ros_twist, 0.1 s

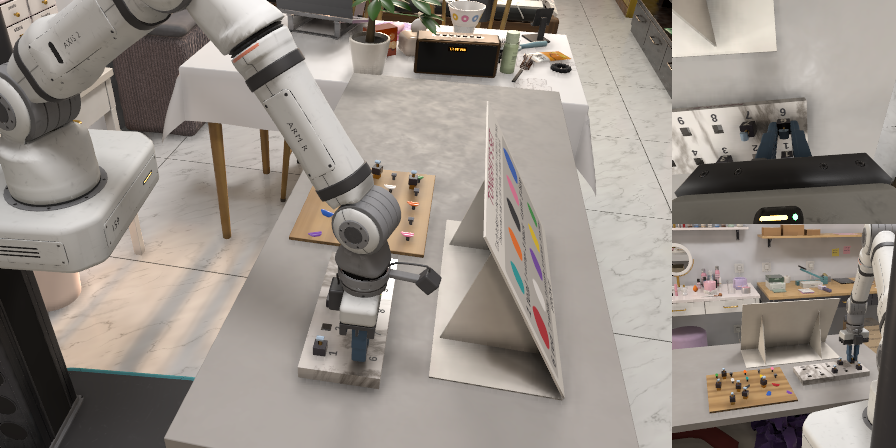R 596 -220 47, 0 0 -100, -9 -100 0, 18. Base. Camera 606 -848 699, -6 82 -57, 100 9 1

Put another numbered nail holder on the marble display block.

twist: {linear: {x: 0.000, y: 0.000, z: 0.000}, angular: {x: 0.00, y: 0.00, z: 0.00}}
gripper: {position: 0.031}
cmd_vel: {linear: {x: 0.000, y: 0.000}, angular: {z: 0.00}}
